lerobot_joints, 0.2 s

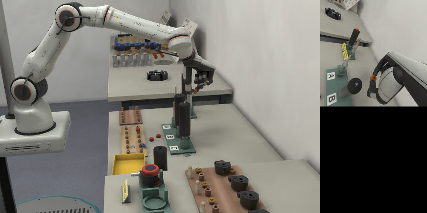R joints 15 30 77 -122 -65 121, 749 -45 208, 3 2 -100, 73 69 4, 6, tips 24 46 154, 25 83 157, 9 64 89, -14 61 80, -31 59 72. Torso joints 397. Base. Camera 425 -1483 701, 11 93 -35, 99 -13 -3
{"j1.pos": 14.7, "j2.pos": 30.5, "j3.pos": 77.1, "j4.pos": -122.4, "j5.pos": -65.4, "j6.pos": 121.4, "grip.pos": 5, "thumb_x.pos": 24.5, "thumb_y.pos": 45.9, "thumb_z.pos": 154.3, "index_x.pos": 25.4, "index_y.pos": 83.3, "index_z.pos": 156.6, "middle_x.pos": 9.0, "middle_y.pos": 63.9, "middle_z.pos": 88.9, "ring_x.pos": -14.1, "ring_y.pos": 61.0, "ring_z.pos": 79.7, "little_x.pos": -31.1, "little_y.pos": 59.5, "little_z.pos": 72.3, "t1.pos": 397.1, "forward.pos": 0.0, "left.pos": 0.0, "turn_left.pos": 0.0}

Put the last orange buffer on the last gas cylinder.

{"j1.pos": 11.4, "j2.pos": 25.4, "j3.pos": 82.3, "j4.pos": -122.7, "j5.pos": -65.0, "j6.pos": 122.8, "grip.pos": 0, "thumb_x.pos": 25.3, "thumb_y.pos": 52.5, "thumb_z.pos": 152.0, "index_x.pos": 26.4, "index_y.pos": 76.5, "index_z.pos": 153.2, "middle_x.pos": 9.0, "middle_y.pos": 63.9, "middle_z.pos": 88.8, "ring_x.pos": -14.3, "ring_y.pos": 61.3, "ring_z.pos": 79.5, "little_x.pos": -30.6, "little_y.pos": 59.5, "little_z.pos": 72.3, "t1.pos": 397.1, "forward.pos": 0.0, "left.pos": 0.0, "turn_left.pos": 0.0}
